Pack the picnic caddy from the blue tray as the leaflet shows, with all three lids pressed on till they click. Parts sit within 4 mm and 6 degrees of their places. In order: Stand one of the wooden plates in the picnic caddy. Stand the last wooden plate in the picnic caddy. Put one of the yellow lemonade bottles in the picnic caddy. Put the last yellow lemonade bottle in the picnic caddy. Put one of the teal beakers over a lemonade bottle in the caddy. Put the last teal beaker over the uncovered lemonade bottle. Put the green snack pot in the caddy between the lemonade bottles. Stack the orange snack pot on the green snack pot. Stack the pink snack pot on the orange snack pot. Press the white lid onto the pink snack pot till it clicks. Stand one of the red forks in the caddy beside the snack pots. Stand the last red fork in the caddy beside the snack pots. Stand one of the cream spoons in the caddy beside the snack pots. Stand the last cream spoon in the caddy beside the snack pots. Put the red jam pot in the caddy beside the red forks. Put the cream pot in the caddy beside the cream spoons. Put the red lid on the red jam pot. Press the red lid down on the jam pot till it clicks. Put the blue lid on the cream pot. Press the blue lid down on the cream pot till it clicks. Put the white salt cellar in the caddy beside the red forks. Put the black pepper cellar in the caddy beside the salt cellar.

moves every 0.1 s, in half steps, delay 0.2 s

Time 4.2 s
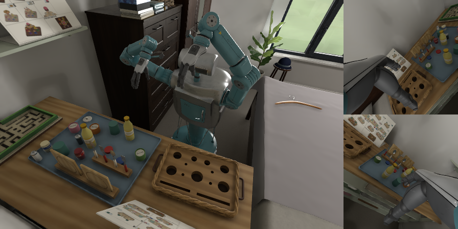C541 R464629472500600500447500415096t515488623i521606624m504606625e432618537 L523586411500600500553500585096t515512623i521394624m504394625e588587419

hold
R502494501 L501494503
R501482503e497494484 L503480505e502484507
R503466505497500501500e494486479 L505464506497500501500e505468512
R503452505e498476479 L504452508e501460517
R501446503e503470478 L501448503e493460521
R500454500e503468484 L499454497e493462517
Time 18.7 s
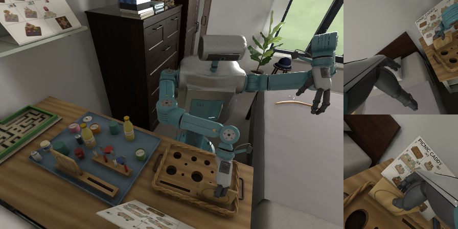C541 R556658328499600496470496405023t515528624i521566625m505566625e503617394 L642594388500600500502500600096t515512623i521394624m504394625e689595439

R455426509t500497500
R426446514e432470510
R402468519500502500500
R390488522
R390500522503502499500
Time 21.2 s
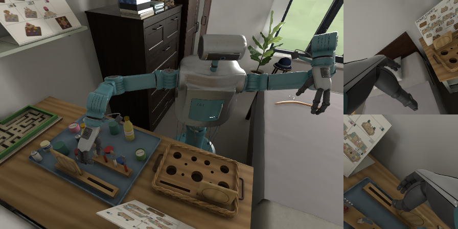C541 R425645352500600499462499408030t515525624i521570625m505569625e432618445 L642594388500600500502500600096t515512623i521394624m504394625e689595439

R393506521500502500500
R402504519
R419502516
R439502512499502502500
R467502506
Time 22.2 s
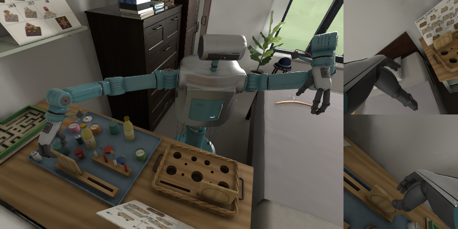C541 R391647359500600500460500408030t515525624i521570625m505569625e434618441 L642594388500600500502500600096t515512623i521394624m504394625e689595439

R499544502t500505500i500495500m500496500
R501544503m500496500
R501540503t500504500i500495500m500495500
R500530500t500503500i500495500m500495500
R500516500t500503500i500495500m500495500
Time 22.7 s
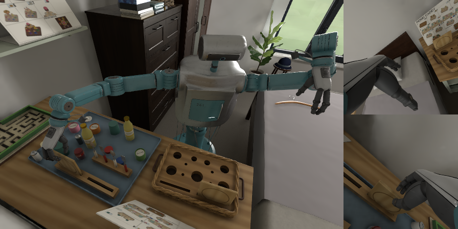C541 R391656359500600500460500408021t515529624i521565625m505566625e432620445 L642594388500600500502500600096t515512623i521394624m504394625e689595439

Rt500503500i500495500m500495500
R500500500t500503500i500495500m500495500
Rt500504500i500495500m500495500
Rt500504500i500494500m500495500
Rt500499500i500499500m500495500
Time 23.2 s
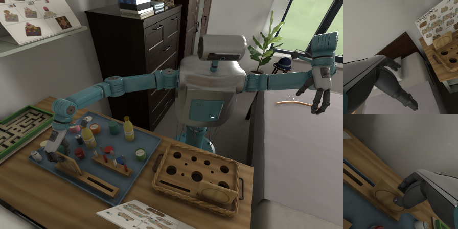C541 R391659359500600500460500408009t515533624i521557626m505558625e432621445 L642594388500600500502500600096t515512623i521394624m504394625e689595439

Rt501514495i499491496m500496498
Rt503529487i498482491m500493495
R500498500t505540479i498476487m500489493
R500484500t505538480
R500470500i499475487m501488494
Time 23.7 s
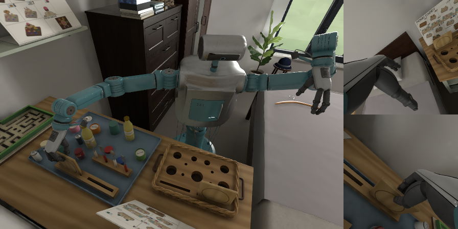C541 R391659359500600500460500408004t515535624i520554625m504555625e432621445 L642594388500600500502500600096t515512623i521394624m504394625e689595439

R502456501
R505446497
R522440490
R541442482
R567454473502498501500
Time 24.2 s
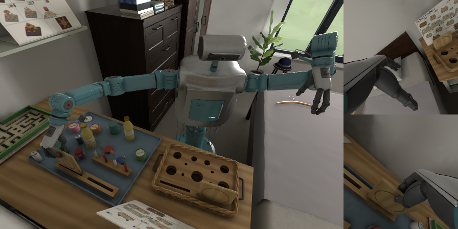C541 R392649359500600499460499408004t514536623i521554625m505555625e433618443 L642594388500600500502500600096t515512623i521394624m504394625e689595439

R587468465m500487493
R599482460500498500500
R601490459e507494483
R605494460501496498500e511494478
R606496462e514496477
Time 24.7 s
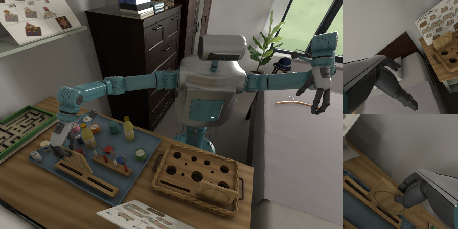C541 R413640351499600500461500408004t514536623i521554625m504555625e435616439 L642594388500600500502500600096t515512623i521394624m504394625e689595439

R606498469500496500500
R606496471500496500500
R607496475501496498500
R608496478
R610498483500496500500e521492467
